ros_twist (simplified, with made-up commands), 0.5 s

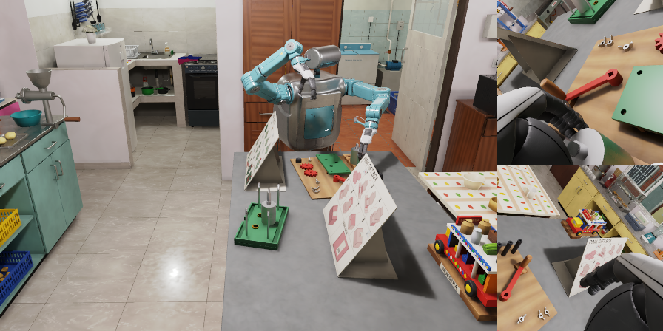R 490 -332 408, 0 0 -100, 100 0 0, 96, tips 15 -12 123, 21 106 124, 4 106 125. L 622 -70 98, 0 0 -100, -67 74 0, 52, tips 15 -12 124, 24 -79 126, 6 -80 125. Base. Camera 2007 -1343 854, -83 39 -41, 43 90 -1

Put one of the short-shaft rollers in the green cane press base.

right_twist: {linear: {x: 0.000, y: 0.000, z: 0.000}, angular: {x: 0.00, y: 0.00, z: 0.00}}
right_gripper: {position: 0.096}
right_thumb: {thumb_x: 0.000, thumb_y: 0.000, thumb_z: 0.000}
right_index: {index_x: 0.000, index_y: 0.000, index_z: 0.000}
right_middle: {middle_x: 0.000, middle_y: 0.000, middle_z: 0.000}
left_twist: {linear: {x: 0.000, y: 0.000, z: 0.016}, angular: {x: 0.00, y: 0.00, z: 0.00}}
left_gripper: {position: 0.033}
left_thumb: {thumb_x: 0.006, thumb_y: -0.067, thumb_z: -0.018}
left_index: {index_x: -0.004, index_y: 0.034, index_z: -0.008}
left_middle: {middle_x: 0.000, middle_y: 0.032, middle_z: -0.010}
cmd_vel: {linear: {x: 0.000, y: 0.000}, angular: {z: 0.000}}
